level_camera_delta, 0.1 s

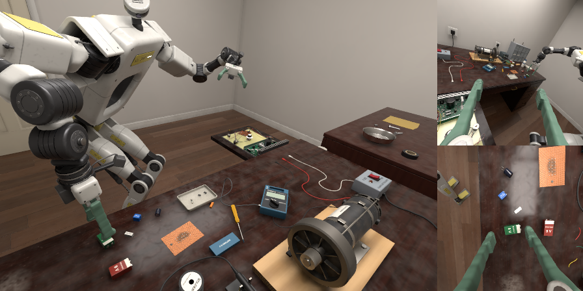R -278 471 416, 8 99 8, 75 -1 -66, 70. L 88 254 1181, -6 21 -98, -97 -23 1, 124. Camera 540, 3 48 88, 100 -6 0

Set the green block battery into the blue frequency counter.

R497504499500500501500 L500500501500500500500
